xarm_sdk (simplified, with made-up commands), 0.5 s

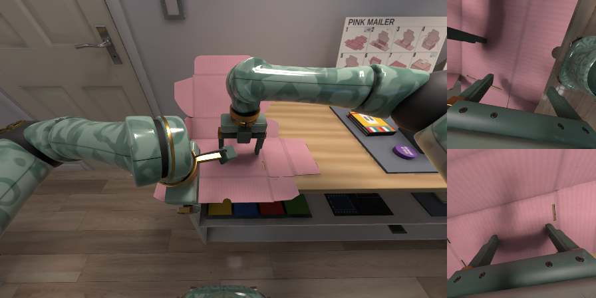R 515 -49 865, 1 0 -100, 1 -100 0, 96. L 400 67 877, 31 -6 -95, -95 -2 -31, 110. Base. Head 0 49. Camera 218 0 1208, 66 0 -75, 0 -100 0
right.set_servo_cartesian([515.5, -49.4, 864.9, -179.9, -0.7, 0.5])
right.set_gripper_position(739)
left.set_servo_cartesian([399.6, 66.7, 876.6, -162.1, -3.5, -89.7])
left.set_gripper_position(848)
base.move(0.0, 0.0, 0.0)
head.move(-0.1, 48.7)

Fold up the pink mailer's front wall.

right.set_servo_cartesian([515.9, -50.5, 854.4, -179.4, -0.7, 0.5])
right.set_gripper_position(742)
left.set_servo_cartesian([413.6, 67.2, 871.1, -162.1, -3.6, -89.7])
left.set_gripper_position(850)
base.move(0.0, 0.2, 0.0)
